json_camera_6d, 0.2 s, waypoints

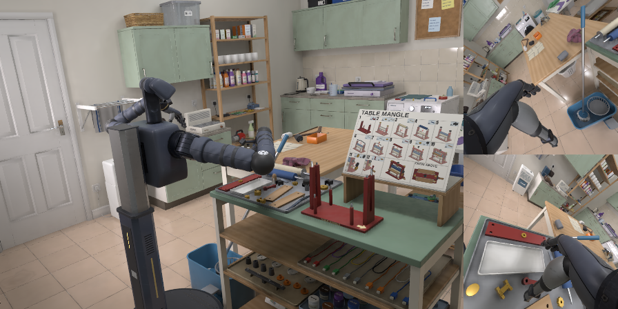R 125 58 1898, 9 94 34, -26 -31 92, 96, tips 15 -12 123, 21 106 124, 4 106 125, -12 107 122, -28 104 102. L -326 -160 2228, 8 96 27, -71 24 -66, 96, tips 15 12 123, 21 -106 124, 4 -106 125, -13 -107 122, -28 -104 102. Base. Camera 701, -8 -96 -26
{"right": {"position": [0.125, 0.058, 1.898], "rotation": [-0.962, 0.167, -0.216, -0.259, -0.309, 0.915], "gripper": 0.096, "thumb": [0.015, -0.012, 0.123], "index": [0.021, 0.106, 0.124], "middle": [0.004, 0.106, 0.125], "ring": [-0.012, 0.107, 0.122], "little": [-0.028, 0.104, 0.102]}, "left": {"position": [-0.326, -0.160, 2.228], "rotation": [0.695, 0.138, -0.705, -0.714, 0.242, -0.657], "gripper": 0.096, "thumb": [0.015, 0.012, 0.123], "index": [0.021, -0.106, 0.124], "middle": [0.004, -0.106, 0.125], "ring": [-0.013, -0.107, 0.122], "little": [-0.028, -0.104, 0.102]}, "base": [0.000, 0.000, 0.000]}

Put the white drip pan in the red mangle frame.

{"right": {"position": [0.114, 0.075, 1.915], "rotation": [-0.910, 0.200, -0.362, -0.406, -0.257, 0.877], "gripper": 0.096, "thumb": [0.015, -0.012, 0.123], "index": [0.021, 0.106, 0.124], "middle": [0.004, 0.106, 0.125], "ring": [-0.013, 0.107, 0.122], "little": [-0.028, 0.104, 0.102]}, "left": {"position": [-0.326, -0.160, 2.228], "rotation": [0.695, 0.138, -0.706, -0.714, 0.242, -0.657], "gripper": 0.096, "thumb": [0.015, 0.012, 0.123], "index": [0.021, -0.106, 0.124], "middle": [0.004, -0.106, 0.125], "ring": [-0.013, -0.107, 0.122], "little": [-0.028, -0.104, 0.102]}, "base": [0.000, 0.000, 0.000]}
